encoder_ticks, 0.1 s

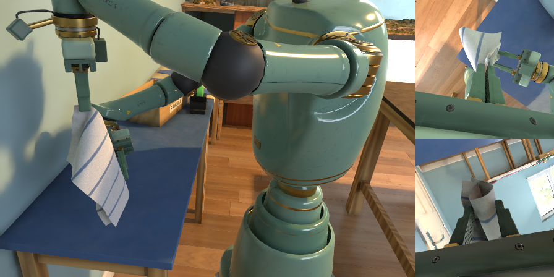R joints 66 -5 -55 41 134 -75 -54, 551 163 132, -18 93 -31, -97 -12 20, 33. L joints 107 32 -74 72 144 -141 -74, 589 225 330, 0 0 -100, 17 -99 0, 3. Torso joints 266. Base. Camera 490 824 555, -20 -87 -44, -98 19 6
2801,1990,1420,2517,3571,1199,1435,33,3263,2408,1206,2868,3688,439,1206,3,266,0,0,2048

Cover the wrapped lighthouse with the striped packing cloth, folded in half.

2803,1988,1421,2512,3572,1198,1434,17,3263,2408,1206,2868,3689,439,1206,6,266,0,0,2048
